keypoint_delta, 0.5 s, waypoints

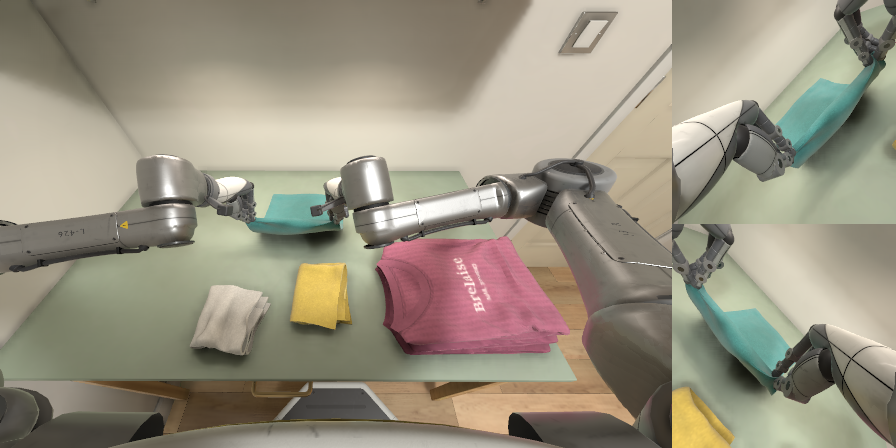R 0 442 409, 0 100 6, -31 -5 95, 0, tips 17 41 133, 26 54 136, 3 49 134, -11 49 130. L -223 442 410, 0 100 5, -31 5 -95, 0, tips 17 -43 132, 24 -50 134, 3 -50 135, -11 -50 131. Base. Head 0 49. Camera 1328, 0 75 66, 100 0 0

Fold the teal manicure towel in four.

R501500550499500496497500504t504532484i493478489m503492495r500503501 L500500560500500500500500500t502476488i495517491m502509495r500499500 B500500500 E499500
